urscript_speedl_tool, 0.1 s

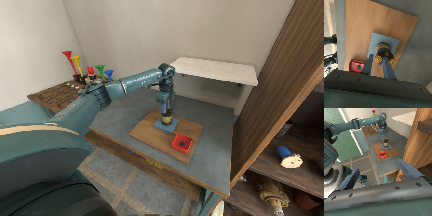R 385 180 82, -67 43 60, 64 -7 76, 110. L 17 393 525, -1 100 0, 45 0 89, 27. Base. Head 34 36. Camera 536, 0 59 81, 100 0 0

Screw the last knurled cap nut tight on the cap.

speedl(in_tool([0.000, 0.000, 0.000, 0.00, 0.00, 0.00]), a=5) # right
rq_move(0) # right
speedl(in_tool([-0.002, -0.001, 0.015, 0.00, 0.00, -0.05]), a=5) # left
rq_move(191) # left
set_base([0.000, 0.000, 0.00])
set_head([0.00, 0.00])
